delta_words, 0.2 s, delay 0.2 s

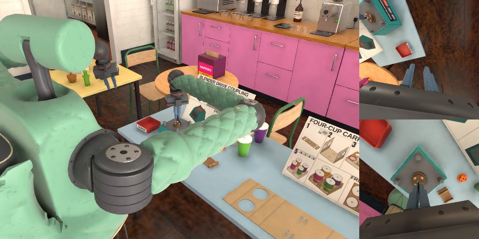R -22 758 1311, 0 100 0, 98 0 20, 4. L -343 585 1313, 9 95 29, -99 13 -11, 24. Base. Camera 946, -1 51 86, 100 1 0

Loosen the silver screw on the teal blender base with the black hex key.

R left 4 away 1 cw 52 close 4 L right 0 B500500500
